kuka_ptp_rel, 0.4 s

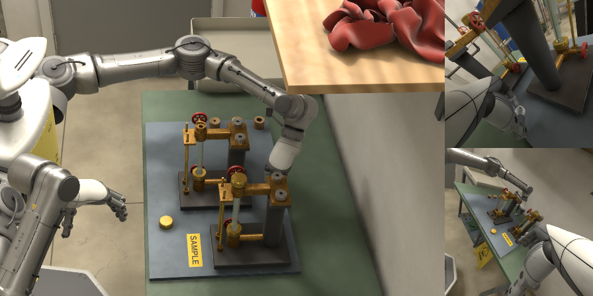R joints 43 89 15 132 -63 93 -153, 313 -260 298, 0 0 -100, 79 61 0, 104, tips 9 -10 133, 25 112 135, 7 113 135, -11 113 131. L joints 85 43 -72 65 128 -79 -74, 715 140 60, 0 0 -100, 33 95 0, 7, tips 17 -36 122, 18 -70 123, 7 -48 71, -11 -45 63. Torso joints 631. Base. Camera 640 -1242 1472, -4 73 -68, 99 10 5

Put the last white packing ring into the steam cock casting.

R: PTP_REL {A1 0.22, A2 0.16, A3 -0.20, A4 -0.11, A5 0.10, A6 -0.07, A7 -0.04}
L: PTP_REL {A1 7.61, A2 2.54, A3 1.27, A4 -0.49, A5 3.43, A6 -5.30, A7 5.37}
L: GRIP(0.0)
L: SET_index({index_x -0.2, index_y -0.2, index_z 1.0})
L: SET_middle({middle_x 0.0, middle_y 0.7, middle_z 1.5})
L: SET_ring({ring_x 0.0, ring_y 0.4, ring_z 1.0})
SET_torso({t1 -0.9})
